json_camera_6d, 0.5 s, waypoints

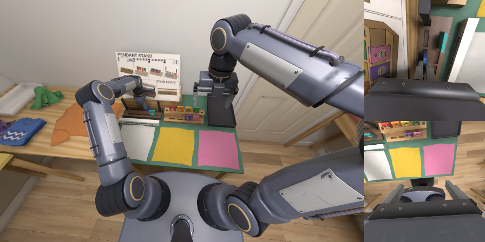R 110 -66 458, 0 57 82, 100 7 -5, 110. L -275 -120 900, 1 50 87, -9 86 -50, 7. Base. Head 5 55. Camera 759, 0 -57 -82
{"right": {"position": [0.110, -0.066, 0.458], "rotation": [0.089, -0.816, 0.572, 0.996, 0.072, -0.051], "gripper": 0.110}, "left": {"position": [-0.275, -0.120, 0.900], "rotation": [0.996, 0.073, -0.048, -0.088, 0.864, -0.496], "gripper": 0.007}, "base": [0.000, 0.000, 0.000], "head": [0.089, 0.959]}

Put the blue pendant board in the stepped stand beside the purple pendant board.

{"right": {"position": [0.110, -0.066, 0.458], "rotation": [0.089, -0.816, 0.572, 0.996, 0.072, -0.051], "gripper": 0.110}, "left": {"position": [-0.273, -0.153, 0.838], "rotation": [0.996, 0.073, -0.049, -0.088, 0.863, -0.497], "gripper": 0.005}, "base": [0.000, 0.000, 0.000], "head": [0.089, 0.958]}
